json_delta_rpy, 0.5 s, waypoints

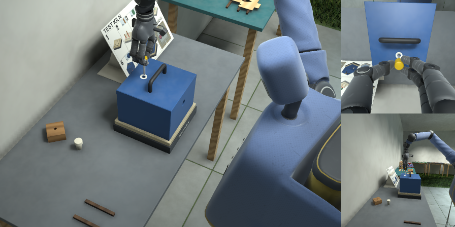R 660 -68 1125, 0 0 -100, -22 97 0, 11, tips 0 -19 176, 15 16 178, -15 15 177. Base. Camera -203 842 2164, 42 -54 -73, -75 -66 5

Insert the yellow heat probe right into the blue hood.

{"arm": {"position": {"x": -0.7, "y": 0.5, "z": -34.2}, "rotation": {"roll": 0.2, "pitch": -0.6, "yaw": 0.0}, "grip": 0.00, "thumb": {"thumb_x": 0.0, "thumb_y": 13.5, "thumb_z": -5.5}, "index": {"index_x": 0.0, "index_y": -11.0, "index_z": -4.1}, "middle": {"middle_x": 0.0, "middle_y": -10.2, "middle_z": -3.6}}}
